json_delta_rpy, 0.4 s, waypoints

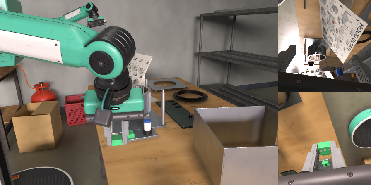R 443 -785 197, 6 30 -95, -98 20 0, 23. L 574 336 384, 14 -59 -79, 99 1 16, 110. Base. Camera 367 -1209 439, 28 91 -30, 95 -30 -3

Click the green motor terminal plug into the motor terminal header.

{"right": {"position": {"x": 0.4, "y": 0.0, "z": -0.2}, "rotation": {"roll": 0.1, "pitch": 0.0, "yaw": 0.0}, "grip": 0.00}, "left": {"position": {"x": 0.2, "y": 0.0, "z": -0.1}}, "base": {"forward": -3.4, "left": 25.5, "turn_left": -1.6}}
